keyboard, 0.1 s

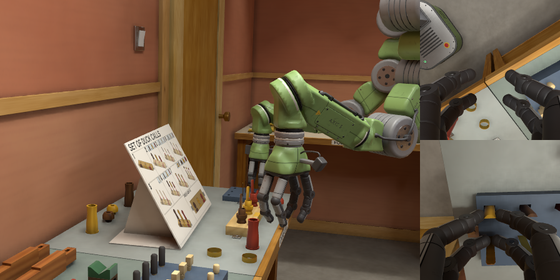R 179 439 1824, -5 100 1, -27 0 -96, 11, tips 19 -13 146, 18 14 146, -18 9 145, -18 -8 145. L 164 318 1044, 0 100 0, -77 0 -64, 36, tips 18 26 146, 18 -26 147, -18 -26 147, -18 26 147. Base. Camera 1301, 0 15 99, 100 -3 0

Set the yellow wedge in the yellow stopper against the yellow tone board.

R> r2 x11 thumb 0 2 0 index 0 -2 0 middle 0 -1 0 ring 0 1 0 L> x1
